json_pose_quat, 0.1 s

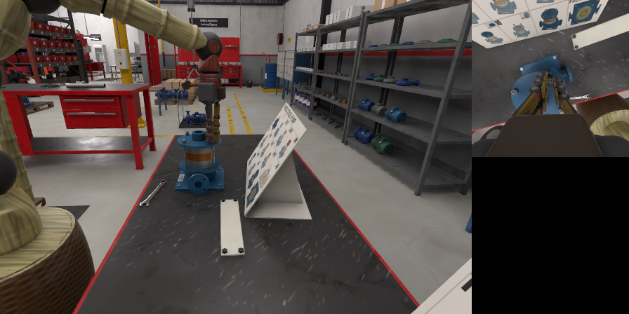R 573 227 183, 0 0 -100, -34 -94 -1, 11. Camera 552 -614 435, 11 93 -36, 99 -12 1
{"arm": {"position": [0.573, 0.227, 0.183], "rotation": [0.002, -0.985, 0.175, -0.002], "gripper": 0.011}}

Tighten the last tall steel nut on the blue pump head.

{"arm": {"position": [0.582, 0.223, 0.184], "rotation": [0.005, -0.973, 0.230, -0.005], "gripper": 0.000}}
